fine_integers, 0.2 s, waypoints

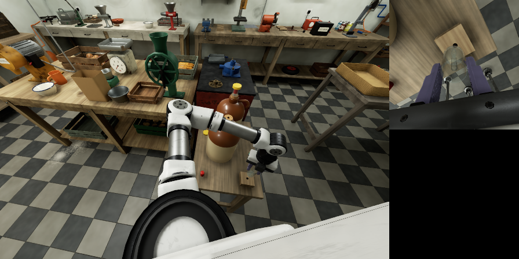R 441 -353 142, 0 0 -100, -64 -77 0, 36. Base. Camera 246 -16 752, 64 -13 -76, -21 -98 0
44127,-35341,14190,29510,-10683,6,3650,0,0,0

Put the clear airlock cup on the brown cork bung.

45705,-34656,18890,29524,-10688,-27,3265,0,13,-2
